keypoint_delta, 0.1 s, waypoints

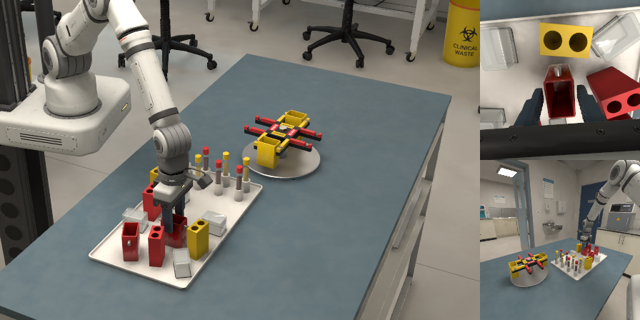R -128 1023 1364, 0 100 0, -40 0 -91, 46. Base. Camera 1093, 2 53 85, 100 -3 0

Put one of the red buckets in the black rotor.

R500499501482499457519499541 B500500500
